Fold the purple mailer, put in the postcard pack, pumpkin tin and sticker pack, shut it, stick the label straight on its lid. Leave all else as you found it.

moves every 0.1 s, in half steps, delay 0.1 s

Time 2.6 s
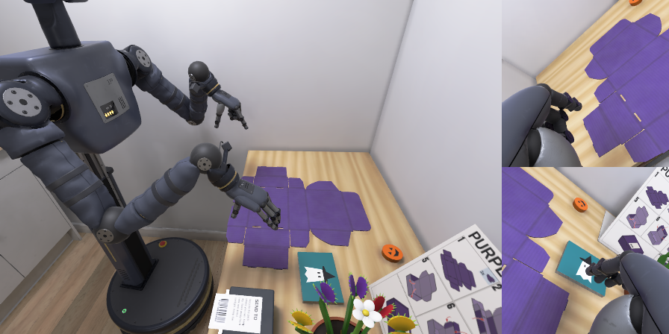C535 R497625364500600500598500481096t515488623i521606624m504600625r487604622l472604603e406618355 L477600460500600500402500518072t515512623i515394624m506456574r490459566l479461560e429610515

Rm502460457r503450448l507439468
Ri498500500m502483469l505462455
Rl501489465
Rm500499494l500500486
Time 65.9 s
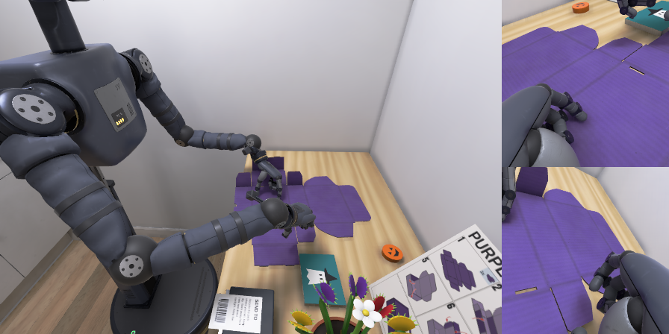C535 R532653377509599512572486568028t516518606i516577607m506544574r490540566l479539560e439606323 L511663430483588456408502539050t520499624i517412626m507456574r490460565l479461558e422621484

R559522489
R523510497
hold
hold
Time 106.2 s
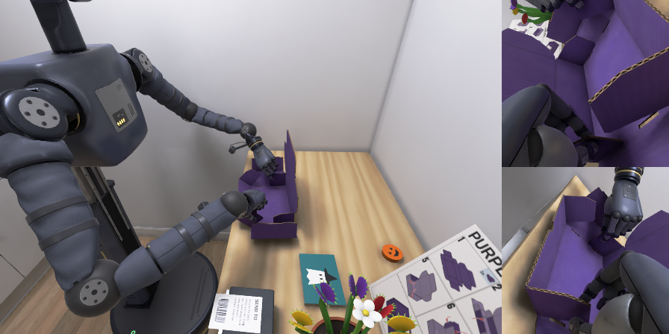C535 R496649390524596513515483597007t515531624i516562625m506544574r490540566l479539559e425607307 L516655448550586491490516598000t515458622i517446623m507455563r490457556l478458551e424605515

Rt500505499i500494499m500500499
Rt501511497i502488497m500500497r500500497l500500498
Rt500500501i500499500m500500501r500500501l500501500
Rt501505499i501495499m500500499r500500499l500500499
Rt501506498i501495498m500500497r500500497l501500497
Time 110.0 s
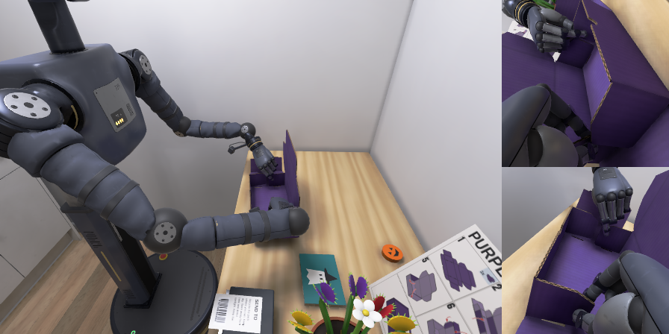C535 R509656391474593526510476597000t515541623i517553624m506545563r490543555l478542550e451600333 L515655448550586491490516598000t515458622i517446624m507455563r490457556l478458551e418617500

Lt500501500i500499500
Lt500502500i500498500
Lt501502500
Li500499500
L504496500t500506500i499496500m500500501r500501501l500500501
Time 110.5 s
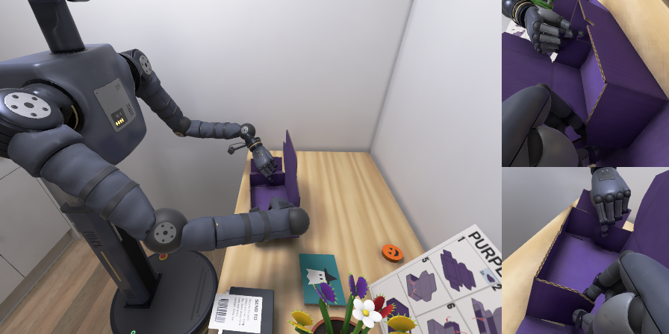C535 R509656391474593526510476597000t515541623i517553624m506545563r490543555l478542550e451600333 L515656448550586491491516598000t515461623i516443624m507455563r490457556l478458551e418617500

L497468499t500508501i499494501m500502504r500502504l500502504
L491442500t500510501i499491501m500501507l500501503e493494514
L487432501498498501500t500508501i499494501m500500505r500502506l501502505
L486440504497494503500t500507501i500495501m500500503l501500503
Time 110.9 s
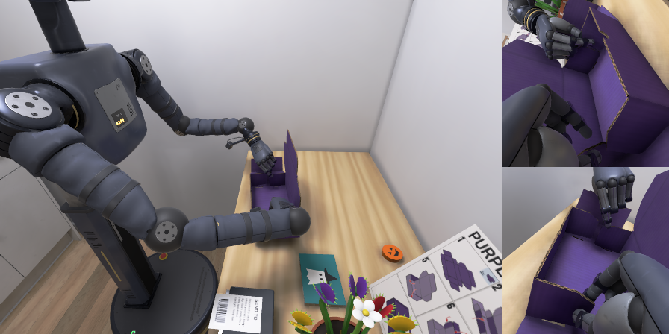C535 R510656391473593525510476597000t515541623i517553624m506545563r490543555l478542550e451599334 L513647448550586491490516598008t515469624i515436625m507457568r490459559l478460554e417616502

R496524495 L488454508492486508500i500497500m499500502r500500504l500499503
L488468512490478511500t500504500i500496500m499500502r500500502l500500502
L487480515487472515500t500503500m500500502r500500502
L486486517485470515500t500504500i499496500m500500502r500500502
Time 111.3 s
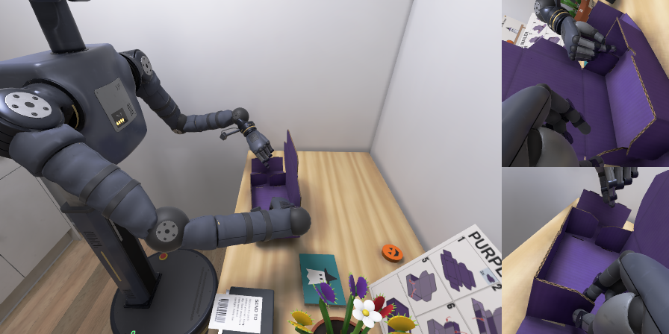C535 R510656391473593525510477597000t515541623i517553624m506545563r490543555l478542550e452599334 L509638450546589491478521595017t515475624i515431625m506456571r490460564l478460558e414616504

L488486516485468515500i500498500m500500502l501500501
L488486516485468515500t500504500i500497500m500500502l501500501
L486486517485468515500m500500502e469512483
R494524496 L487486519485468515500t500503500i500497500l500501501e470514481
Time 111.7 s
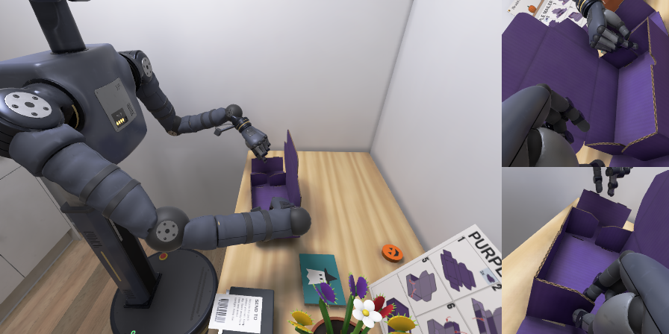C535 R510656391473593525511477597000t515541623i517553624m506545563r490543555l478542550e452599334 L505635453538592491454528584023t515479624i515427625m506456573r490460566l479460559e407617504

L487486519485468515500
L486486517485468515500t501503500i500496500
L486486517485468515500
L488486518485468515500t500504500i500497500
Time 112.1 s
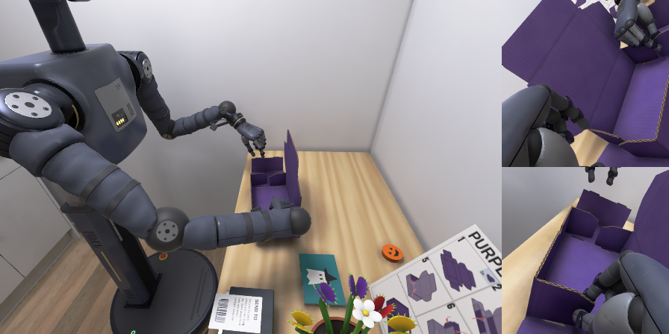C535 R510656391473593525511477597000t515541623i517553624m506545563r490543555l478542550e452599334 L501631457530595488432530567028t515482624i515424625m506456574r490460566l478461560e401620500

L488488518485468515500i500498500
L486488517485470515500t500504500i500497500
L484488518485470515500t500502500
L487486519485468515500t500503500i500497500e484510470
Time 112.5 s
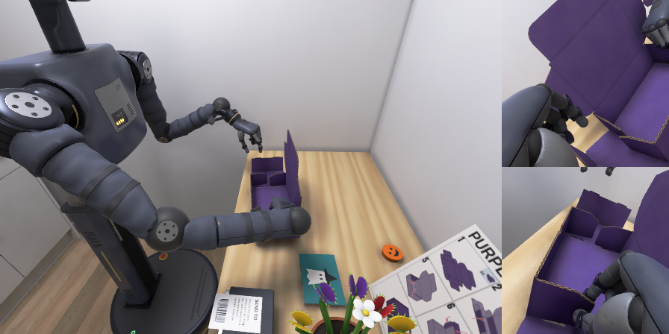C535 R510656391473593525511477597000t515541623i517553624m506545563r490543555l478542550e452599334 L497628461523596483416529546033t515486624i515420625m506456574r490460566l478461560e397622495

L488486518485468515500e489510465
L488490516485468515500t500504500i500497500e491510469
L489498516489466514500
L494506516493466514500t500504500i500496500
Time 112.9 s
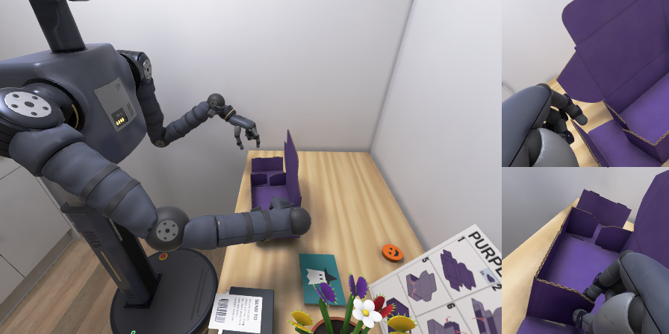C535 R510656391473593526511477597000t515541623i517553624m506545563r490543555l478542550e452599334 L493625465518596476405523521038t515490624i515417625m506456574r490460566l478461560e394624489

L498512514496466515500t500502500e496506480
L499516513496464515500t500503500i500496500e497500497
L498518514496464515500e497502493
L498518514498464514500t500504500i500497500e500504489
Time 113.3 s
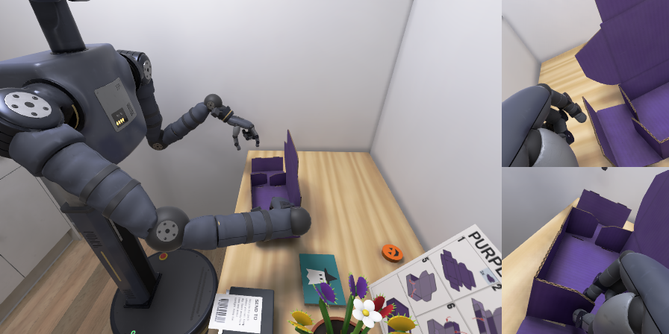C535 R510656391473593525511477597000t515541623i517553624m506545563r490543555l478542550e452599334 L492628468514596477401513495043t515493624i515413625m506456574r490460566l478461560e393625485

L499518512498466514500e503502497
L499518512496466515500t500504500i500497500e507498506
L499518513496464515500t500502500e509500496
L499518513496464515500t500503500i500497500e511502491
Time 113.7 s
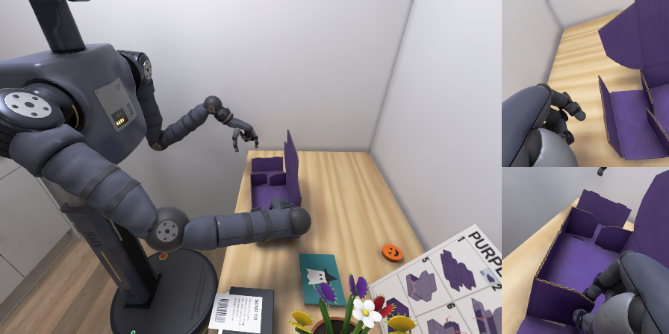C535 R510656391473593525511477597000t515541623i517553624m506545563r490543555l478542550e452599334 L490631471510597477405502469049t515497624i515410625m506456574r490460566l478461560e393625484

L499522512496466515500e513502499
L499534507496466515500t500502500i500498500e509500505
L501554497494466516500e503500503
L504572489489468516500e501500497
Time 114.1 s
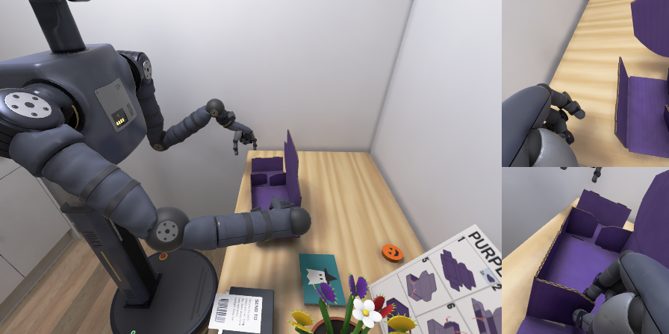C535 R510656391473593525511477597000t515541623i517553624m506545563r490543555l478542550e452599334 L489637473506597475416492446052t515499624i515407625m506456574r490460566l478461560e395625484

L506584484489472514500e497500493
L505584482491478510500e495498502
L502574486494488507500e491498504
L502558486497494503500e491502495
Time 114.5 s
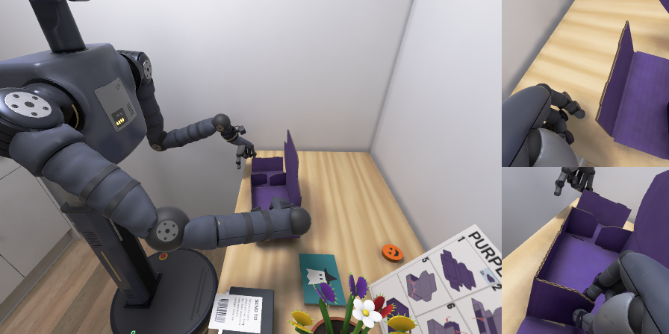C535 R510656391473593526511477597000t515541623i517553624m506545563r490543555l478542550e452599334 L489654470503595469429480432053t515499624i515407625m506456574r490460566l478461560e394625483

L504536474e496504486
L505518467e502502495
L505506478e505500502
L504504494
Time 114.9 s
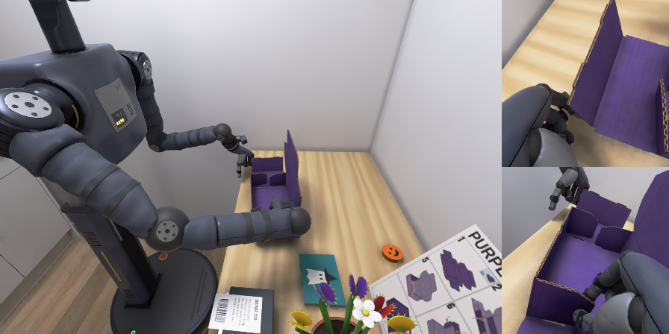C535 R510656391473593526511476597000t515541623i517553624m506545563r490543555l478542550e452599334 L489660464503595468430479431053t515499624i515407625m506456574r490460566l478461560e394626482

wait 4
L504502498
hold
L504504500
hold
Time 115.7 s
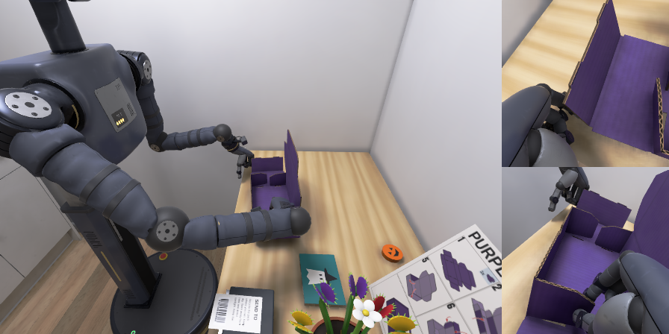C535 R510656391473593525511477597000t515541623i517553624m506545563r490543555l478542550e452599334 L490660464503595468430479431053t515499624i515407625m506456574r490460566l478461560e394626482

L504502500
L504500498
L506492484500498496500e501500502
L511482465497494488500t500498500i500501500e501498502
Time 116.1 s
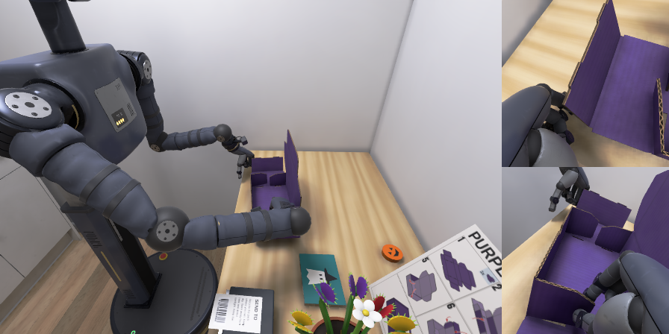C535 R510656391473593525511477597000t515541623i517553624m506545563r490543555l478542550e452599334 L490660464503595468430479431053t515499624i515407625m506456574r490460566l478461560e394626482

L513470461489488485500t500496500i500503500e496500495
L514460467478486486500t500499500i500501500e494500496
L514458472470490492500t500497500i500503500e502502499
L518464472465494500500t500492501i501509501m500500497r500500498l501499498e516502497
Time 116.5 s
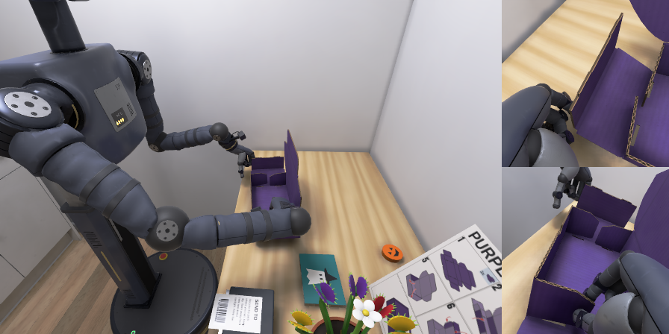C535 R510656391473593526511477597000t515542623i517553624m506545563r490543556l478542550e452599334 L492653457516590459434479428050t515497624i514408625m506456574r490460566l478461560e394626482

L521472473465502509500t500499500i501502500m500500499r500500499l501500500
L522480475465508515500t500503500m500500501r500500501
L523488479470514520500i501497500r500500501
L523494479474520520500t500502500i501500500m500500501
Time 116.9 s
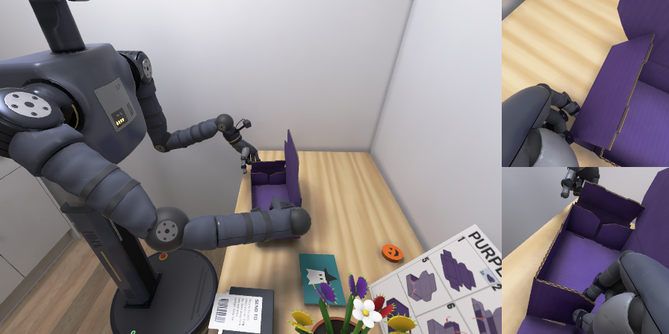C535 R510656391473593526511476597000t515542623i517553624m506545563r490543555l478542550e452599334 L495647450508578438435457437048t515496625i514409625m506457574r490460566l479461560e399626481

L524496480478522521500
L524498480481522522500i501501501
L524500485484506518500t500497500i501505501
L523504492485482515500t500493500i501510501m500500498r500500498l500500498e521496504
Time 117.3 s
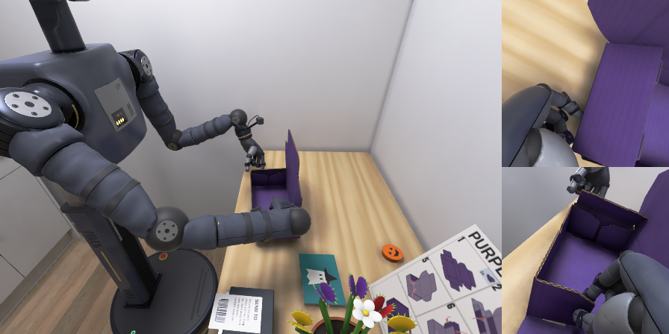C535 R510656391473593526511477597000t515542623i517553624m506545563r490543555l478542550e452599334 L499645447488567427436438454050t515497625i513407625m506456575r490460566l479461560e412624482

L520504496486468513500m500500497r500500497e504498505
L519506498487466510500t500495500i502507500m500500497e499500498
L518506496487464510500t502495500i502505500m500500498l500499498e497502493
L518506496488464512500t501497500e500500504
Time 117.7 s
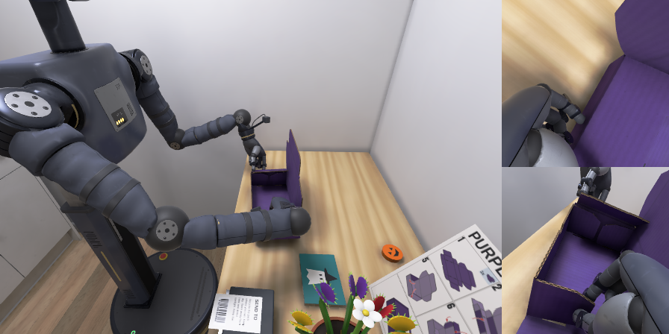C535 R510656391473593526511477597000t515542623i517553624m506545563r490543556l478542550e452599334 L503645447499559419452429449041t514491625i513415625m506456571r490460563l479461558e415624482

L518506496488464512500e500500500
L519506498488464512500e499502494
L518506496494468507500e499502492
L517506494505476502500t500494500i501508500r500499499e500502491
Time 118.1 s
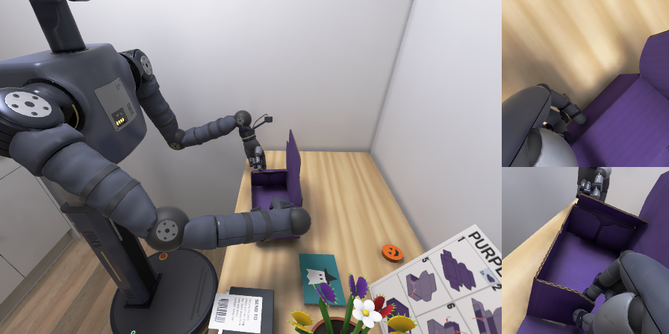C535 R510656391473593526511476597000t515542623i517553624m506545563r490543556l478542550e452599334 L506645447516552416473421445039t515489624i514415625m506456571r490460563l478460556e415624482

L514508492518486496500i501508500
L513510490530494493500t500494500i501508500
L514510487537498490500t501494499i502508499
L514510487540500487500t501494499i502508499
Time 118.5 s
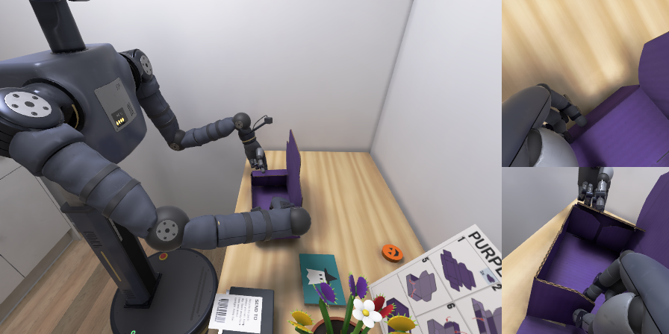C535 R510656391473593526511477597000t515542623i517553624m506545563r490543556l478542550e452599334 L509647446524564427476431432032t515485625i514419625m506456571r490459562l478460556e416624480

L512510488541498488500t501494499i501508499
L508508488540494491500t500494500i501508500e515498495
L505508487539492494500e521496497
L505510487539492494500t500496500i501507500e522496490
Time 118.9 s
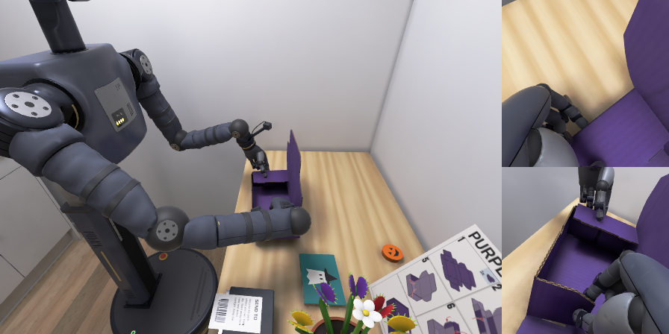C535 R510656391473593526511477597000t515542623i517553624m506545563r490543556l478542550e452599334 L510648445531580448474455415026t515480624i515423625m506456571r490459562l478460556e418624479

L505512487540492495500e530492493
L506512489540492497500e536488497
L505514491540492497500e535490489
L505514491540492497500
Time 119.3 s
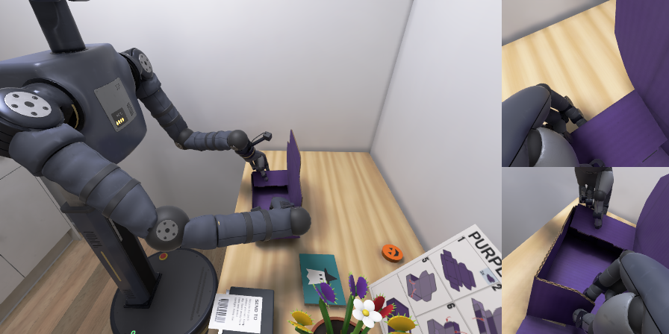C535 R510656391473593525511477597000t515542623i517553624m506545563r490543556l478542550e452599334 L510650445535590474479481404023t515478624i515426625m506456571r490459562l478460556e424622479

L506514493539492498500t500495499i501507499
L506516495534492498500
L505516498527492497500t500494499
L506516499522494495500t500494500i500504500
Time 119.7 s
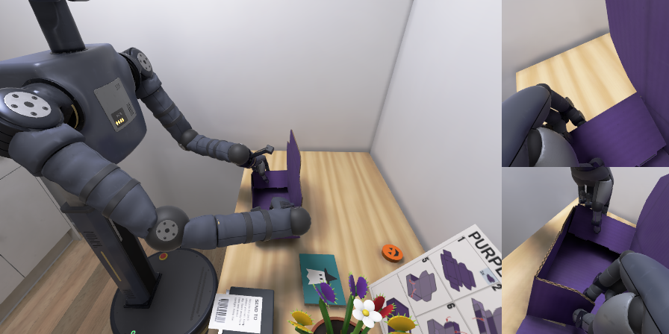C535 R510656391473593525511477597000t515542623i517553624m506545563r490543556l478542550e452599334 L511651445537593500484507401019t515477624i516430625m506456571r490458562l478460556e430621473

L506516499514496496500r500501501
L506516504t501494499i500503500
L507514506498502495500t501493499i500504500
L509510509492510492500t501492498i500504499
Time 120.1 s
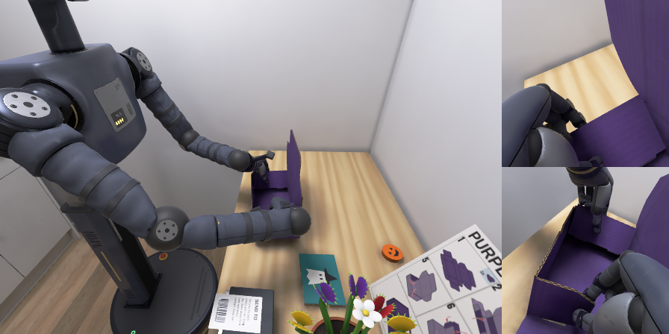C535 R510656391473593526511477597000t515542623i517553624m506545563r490543556l478542550e452599334 L511652446538592508486514402016t515475624i516433625m506456571r490459561l478460556e431620471

L509510509493510494500i500504499
Li500504499
hold
L504510505499500498500t500493499
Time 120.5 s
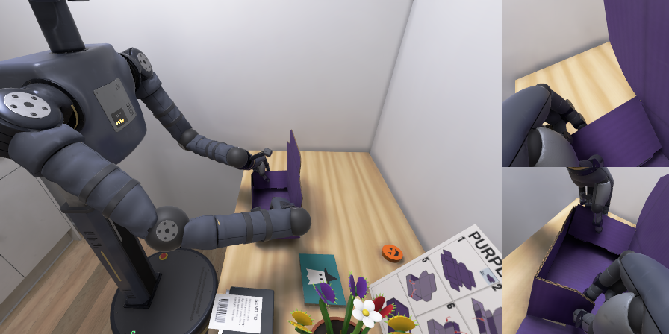C535 R510656391473593526511477597000t515542623i517553624m506545563r490543556l478542550e452599334 L512651446541591502482511402014t515474624i515434625m506457571r490459561l478460556e430621474

hold
hold
L509518505501502497500
L511530506501504497500
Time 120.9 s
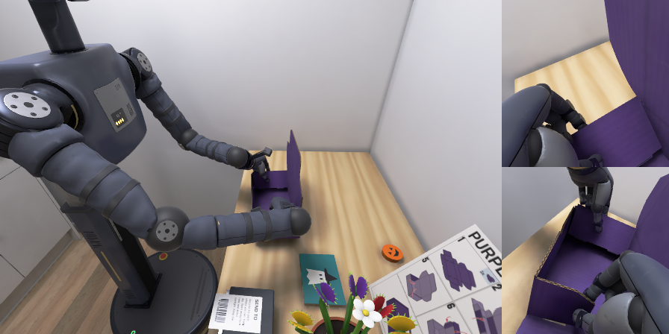C535 R510656391473593526511476597000t515542623i517553624m506545563r490543556l478542550e452599334 L512651446541591502482510402013t515473624i515435625m506457571r490459561l478460556e429621474

L511538504504504498500t501494499i501504499
Rt504520490i505477488 L511548504506504499500
R497522499497498503500t502509496i502489495 L510546502508504499500
R499518498498498496500t500499500i500500499 L510540502509502496500t501495499e499502503
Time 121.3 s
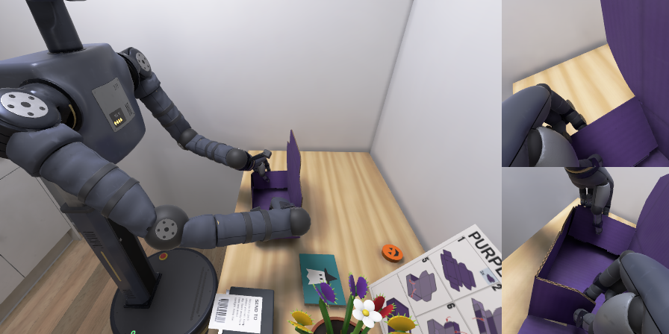C535 R509656391473593526511477597000t514542622i516554624m506545563r490543556l478542550e452599335 L512652446541591504479513403012t515473624i516436624m506457568r490459557l478460556e429621475

R501514497499498492500t500498501i500501500 L509530500515504495500t500494499i500503500m500500503
R504508498499500487500 L509518500524508494500i500504500
R507502497499500487500t501498500i500501500 L508510499529510491500t500493499m500500502r500500504
R508498499501500487500t500497500i499502500 L508508499532512492500t501492498i501507498
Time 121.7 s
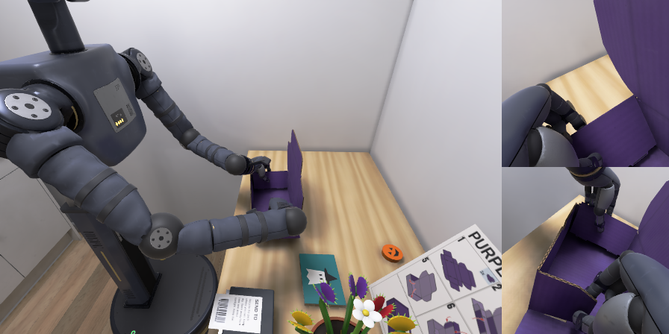C535 R510657391481595525508477597000t514539623i516556625m506545563r490543556l478542550e449601331 L512652446542589515476527407010t515471624i515437625m507457569r490459559l478460556e431620474

R504498498500500489500 L504510498530512493500t501490498i502509498m500500499l501500499
Ri500501500 L500516500528510494500t501489497i502510497r500500501
Rt500498500i500501500m500500502r500499502l500499501 L500524500520508496500t500488497i502512497
Rt501497501i500502501m500498506r500500504l501498505 L500534500509504496500t500487497i502513496m500500499r500501500l500500499
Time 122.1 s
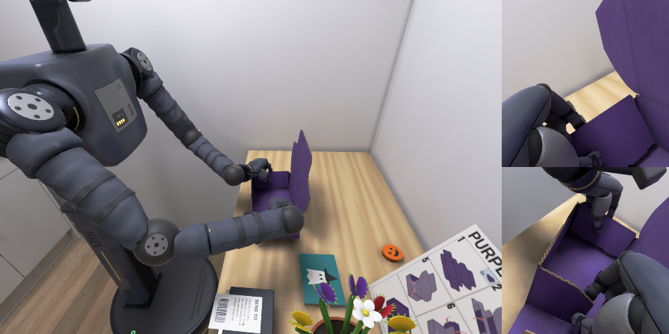C535 R510656390486596524507476597000t514537623i516557624m506545563r490543556l478542550e447602329 L513652446546584529470546416009t516470624i515436625m507457569r490458560l479460556e433619473

Rt501496501i500503501m500499504r500499504l500498504 L499542503t500486496r500501500
Ri499503501m500499507r500497504l501499506 L499548503t500486496i502515495
Rr500497504 L499552503t500488496i503516495m500499499r500501501
Rm500500505r500499505l501499504 Lt500491497i503517494l500499499
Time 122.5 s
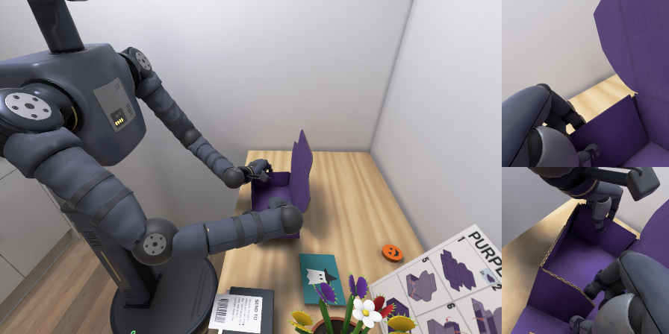C535 R510656390487596524507476597004t515533624i516561626m506543570r490541561l478540556e447602329 L513653446546583532470548418000t516460621i515437625m507457567r490457557l478460554e433619472

Rl500500502 L497548503i503518494m500499499r500501502
Rm500500502r500500502l500500501 Lt500494497i503517494r500501501l500499499
Rr500500501 Lt500497499i501508498r500500501
Lt500501500i500499500m500500501l500501501
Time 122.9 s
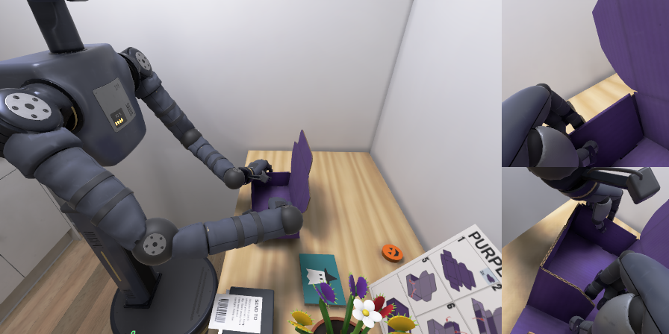C535 R510656390487596524507476597005t515533624i515561626m506543574r490540565l478539559e447602329 L514653446546583532470548418000t517458621i515437625m507455566r490456556l478459553e434619472

L496538502l500501501
L497526503e493502510
L497514503
L497502503m500501500
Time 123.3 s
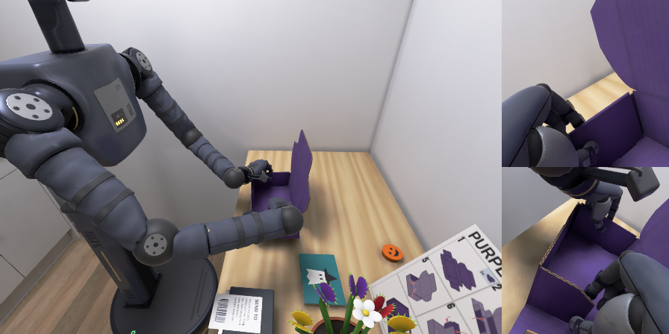C535 R510656390486596524507476597005t515533624i515561626m506543574r490540566l478539559e447602329 L513653446545584531469547418000t517459621i515434625m507455566r490456557l478460554e434619472

L497504503
L497514503i500502500
R500500500 L496526502
L496536502i500502500
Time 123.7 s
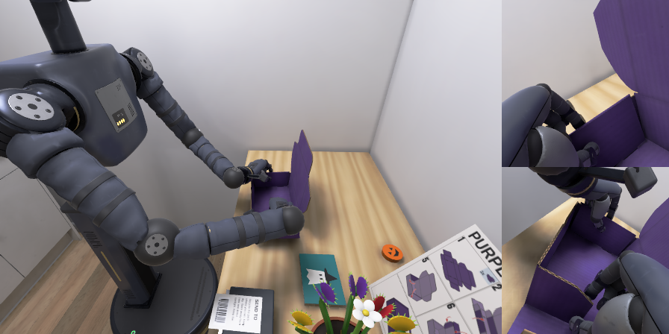C535 R510656390486596524507476597005t515533624i515561626m506543574r490540566l478539559e447602329 L514653446547583531470548417000t517460621i515435625m507456566r490456557l478460554e434619473

L497540503r500501501
Lt499499500i500503499
L497532503i501503499
L497520503
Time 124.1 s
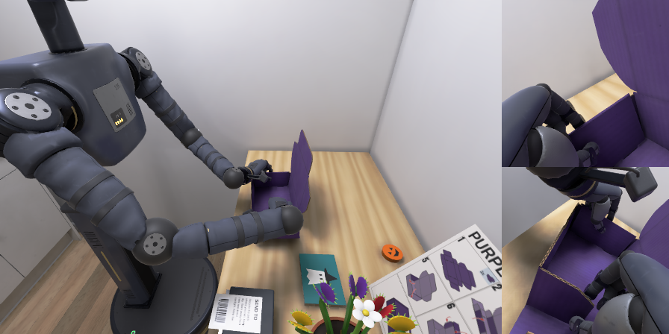C535 R510656390487596524507476597005t515533624i515561626m506543574r490540566l478539559e447602329 L513653446546583531469548418000t517460621i515435625m507456566r490456557l478460554e434619473

L497510503498500495500r500502501
L497500503493498494500t499501500i500502499
L498492505488496497500t499502500i500501499r500502502
L500486504483494497500
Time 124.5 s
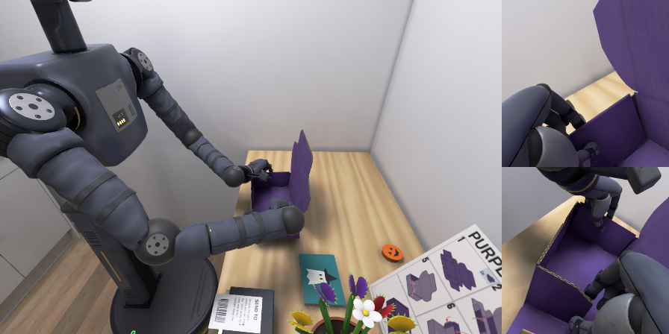C535 R511657390486596524507476597005t515533624i515561626m506543574r490540566l478539559e447602329 L513653446545585528470544416001t517461621i515435625m507456566r490457557l478460554e433619473

L499488503485496496500r500499500
Li501501500
Lt499499499
L500500500
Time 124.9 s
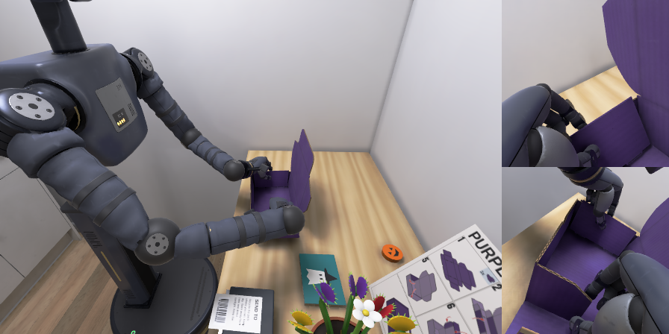C535 R511656390486596524507476597005t515533624i515561626m506543574r490540566l478539559e447602329 L513651446546586522473538411004t517463622i515433625m507456566r490457558l478460554e432620474

hold
hold
Lt499498499
R498500501 L496500502
Lt499497499
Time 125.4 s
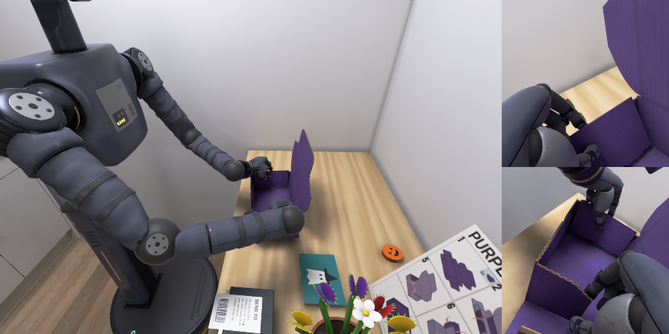C535 R511656390486596524507476597005t515533624i515561626m506543574r490540566l478539559e447602329 L513651446546586522473538412004t517463621i516433625m507456566r490457558l478460554e432620474

hold
Lt499497500i500503500
hold
L500500500498498501500t498505502i500504499m499500508r500503508l501501505
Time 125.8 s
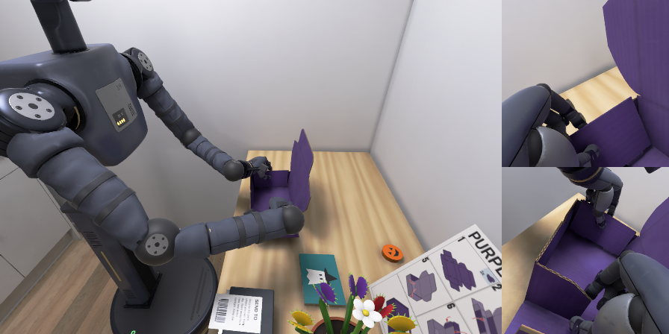C535 R511656390486596524507476597005t515533624i515561626m506543574r490540566l478539559e447602329 L513651446546586522473538412004t517463621i515432625m507456566r490457558l478460554e432620475

L501502502492498501500t499501501i501508498m499500505r500503506l501501503
L503502501486496502500t499498500i501509498m500499500r500501501l501499499
L502504504484496503500t501491497i502511497m500500497l501499497e499498507
R500502500 L503504503484496503500i501509497m500500497
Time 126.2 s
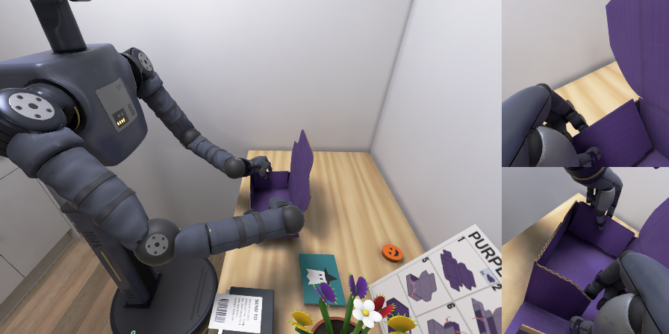C535 R511656390486596524507476597005t515533624i515561626m506543574r490540566l478539559e447602329 L513651446545588517474531408005t516465623i515435625m506456569r490459562l479460556e431620475

L504504505484496503500t500491497i501509497m500500497r500500497l500499498
L502506505484496503500i501507498m500500497
L502506505483496501500t501489496i502510497m500500497r500499497l500499498
L502506505486498502500t502485495i502513496m500500497l500499498
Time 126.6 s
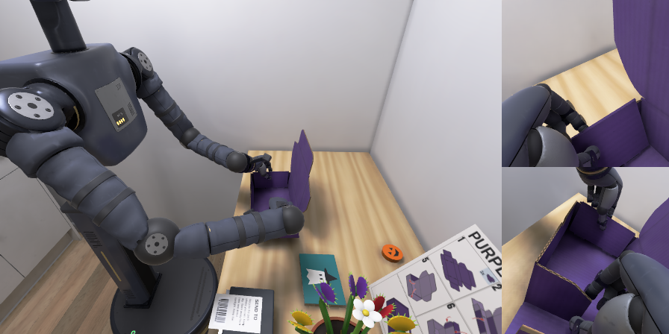C535 R511656390486596524507476597005t515533624i515561626m506543574r490540566l478539559e447602329 L513652447543590508477519405002t516464622i516437624m506456566r490459559l478459553e431620476

Rr500500501 L502506504492498501500t502483493i502516495m500499498r500499498
Lt502480492i502518494
Lt503477490i503520493m500499499r499499498l500500499
Lt503476489i504522492
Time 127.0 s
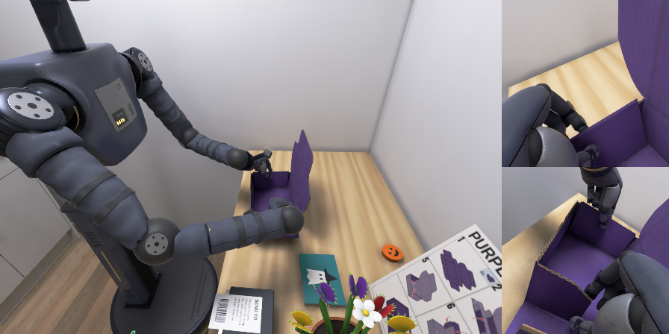C535 R510656390486596524507476597005t515533624i515561626m506543574r490540566l479539559e447602329 L514652447543590503478514403000t516462622i516439624m506455563r490458557l478458551e430620476

Li504522491
Lt503474488i504524490
hold
hold
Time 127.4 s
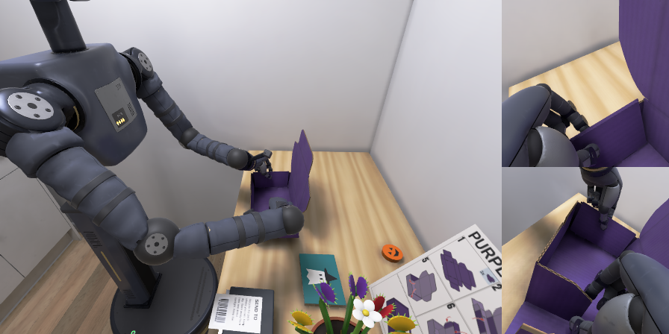C535 R510656390486596524507476597005t515533624i515561626m506543574r490540566l479539559e447602329 L514652447543590504478514403000t518461622i519439624m506455562r490457556l478458551e430620476

hold
hold
L504504500506506499500
Rr500501500 L506502499514508498500t500477489i498524490
L506502499519510498500t500478490i498522491
